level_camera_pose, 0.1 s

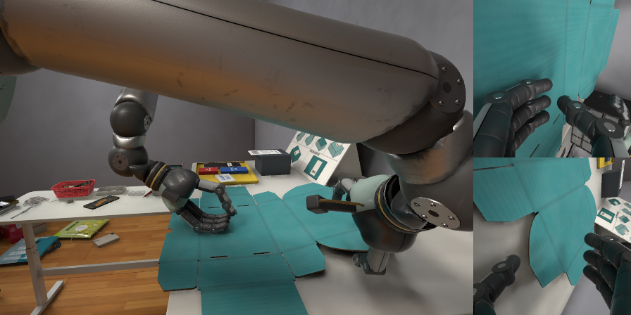R 189 199 380, 8 59 81, 5 -81 59, 78, tips 0 -49 145, 23 47 147, 0 47 147, -23 47 147. L -27 239 507, 85 53 -7, 53 -85 -4, 7, tips 0 15 145, 23 -9 145, 0 -9 145, -23 -9 145. Base. Camera 269, 0 22 98, 100 1 0
R547550345508559581505419559078t500500500i500500500m500500500r500500500 L493560377585553493553415496007t500500500i500500500m500500500r500500500 B500500500

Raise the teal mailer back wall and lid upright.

L493561377585553493552415496016i500491503m500492502r500492502
